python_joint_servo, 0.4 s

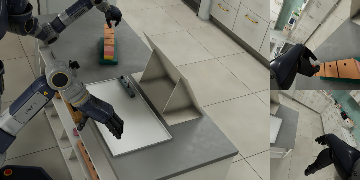R joints 71 90 -47 96 79 -98 20, 468 -362 361, 0 0 -100, 100 0 0, 96, tips 15 -12 123, 21 106 124, 4 106 125, -13 107 122, -28 104 102. L joints 70 56 -38 82 23 -84 -3, 472 609 183, -6 25 -97, -88 -46 -6, 8, tips 15 -31 124, 15 -62 126, 7 -45 63, -10 -42 56, -22 -42 51. Torso joints 612. Base. Camera 505 -1142 1151, 6 78 -63, 100 0 9
right.servo_j([1.240, 1.569, -0.826, 1.681, 1.387, -1.714, 0.352])
right.gripper.move(0.096)
right.move_thumb(0.015, -0.012, 0.123)
right.move_index(0.021, 0.106, 0.124)
right.move_middle(0.004, 0.106, 0.125)
right.move_ring(-0.013, 0.107, 0.122)
right.move_little(-0.028, 0.104, 0.102)
left.servo_j([1.227, 0.969, -0.669, 1.431, 0.407, -1.464, -0.052])
left.gripper.move(0.008)
left.move_thumb(0.015, -0.031, 0.124)
left.move_index(0.015, -0.062, 0.126)
left.move_middle(0.007, -0.045, 0.063)
left.move_ring(-0.010, -0.042, 0.056)
left.move_little(-0.022, -0.042, 0.051)
torso.move(0.612)
base.move(0.000, 0.000, 0.000)

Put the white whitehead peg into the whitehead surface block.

left.servo_j([1.256, 0.974, -0.645, 1.346, 0.430, -1.390, -0.130])
left.gripper.move(0.000)
left.move_thumb(0.015, -0.040, 0.121)
left.move_index(0.016, -0.053, 0.123)
left.move_ring(-0.011, -0.042, 0.057)
left.move_little(-0.022, -0.042, 0.050)
